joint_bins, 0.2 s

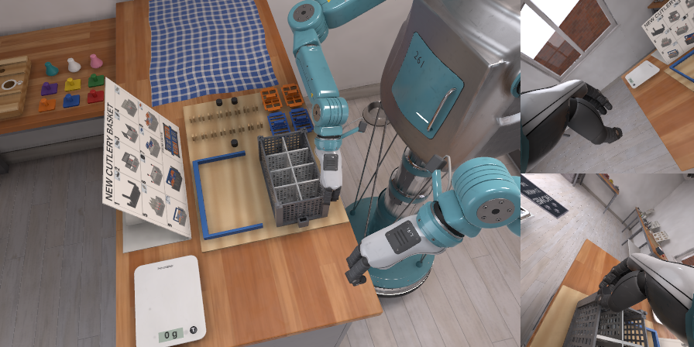R joints 70 11 -94 92 55 -48 22, 396 102 130, 0 0 -100, 40 92 1, 12, tips 16 32 124, 22 58 125, 4 60 125. L joints 87 73 -64 105 76 -80 30, 479 390 394, 0 0 -100, -100 1 0, 40, tips 15 -19 124, 21 -74 125, 4 -74 125. Torso joints 497. Base. Camera 706 564 1027, -15 -54 -83, -94 34 -5

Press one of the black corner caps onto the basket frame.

127 128 128 128 127 129 128 1 128 128 128 128 128 128 128 128 128 128 128 128 128 128 128 128 106 128 128 128 128 128 128 128 128 128 128 128 128 128
